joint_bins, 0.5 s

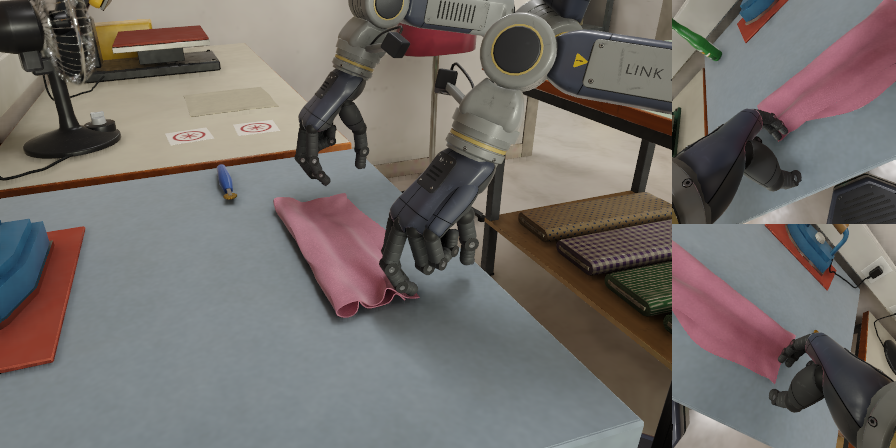R joints 71 23 -72 94 21 -76 2, 458 -278 53, -21 -1 -98, 98 3 -21, 44, tips 15 18 125, 23 76 126, 6 77 126, -10 41 66, -21 39 60. L joints -22 15 -18 83 -12 -79 43, 429 -16 23, -21 -1 -98, -98 -3 21, 60, tips 15 -9 125, 23 -86 125, 6 -84 126, -10 -40 66, -21 -39 60. Torso joints 725. Camera 675 456 346, -24 -86 -45, -96 29 -4

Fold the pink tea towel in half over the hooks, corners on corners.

128 128 128 129 128 127 129 118 128 128 128 128 128 128 128 128 128 128 128 128 128 128 128 128 128 128 128 128 127 128 162 128 128 128 128 130 128 128 129 127 128 128 128 128 128 128 128
